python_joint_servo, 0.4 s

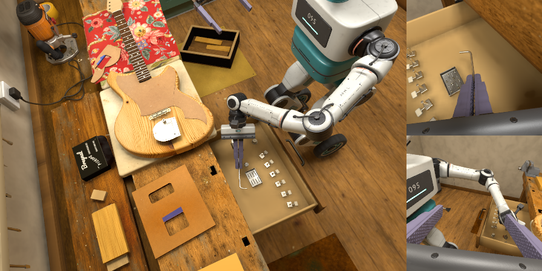R joints 75 45 -37 90 -42 91 -40, 404 -105 419, -27 89 -37, 96 25 -9, 128. L joints 82 25 -99 83 -133 103 127, 579 279 64, 30 65 -70, 92 -40 2, 4. Torso joints 200. Camera 733 645 1124, -6 -46 -88, -91 38 -13
right.servo_j([1.305, 0.785, -0.654, 1.577, -0.730, 1.589, -0.703])
right.gripper.move(0.128)
left.servo_j([1.423, 0.432, -1.736, 1.445, -2.326, 1.796, 2.212])
left.gripper.move(0.004)
torso.move(0.200)

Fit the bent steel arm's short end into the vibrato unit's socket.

right.servo_j([1.306, 0.785, -0.655, 1.577, -0.731, 1.589, -0.703])
left.servo_j([1.561, 0.640, -1.616, 1.778, -2.251, 1.806, 2.226])
left.gripper.move(0.000)
